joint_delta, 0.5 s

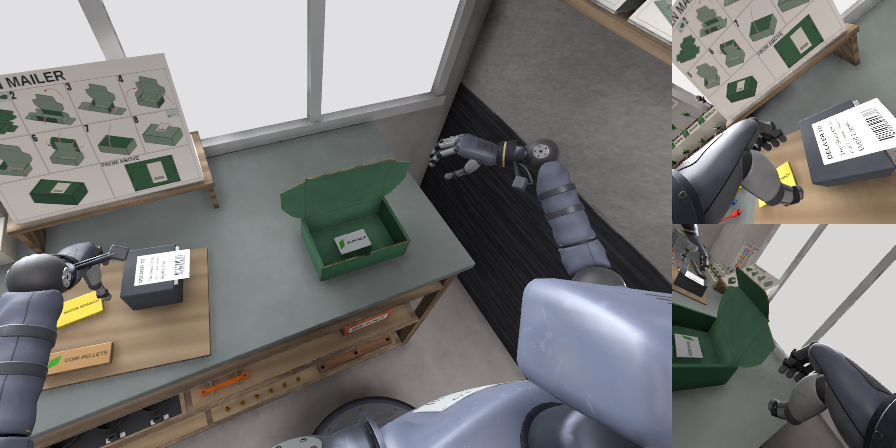R joints 37 39 -11 82 90 -65 -48, 637 -266 178, 31 39 -87, 54 68 50, 41, tips 15 19 125, 21 74 126, 4 75 126, -13 76 122, -27 77 109. L joints 25 77 -25 88 67 -56 19, 538 549 119, 0 0 -100, -98 -20 0, 70, tips 15 -4 124, 21 -90 125, 4 -90 125, -13 -90 122, -28 -92 108. Torso joints 641. Base. Camera 93 216 810, 55 -21 -81, -27 -96 7

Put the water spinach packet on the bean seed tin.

R499501501500501500499501t500501500i500499500m500500500r500499500l500500500 L500465517301593550289501t500501500i500501500m500500500r500500500l500500500 B500500500
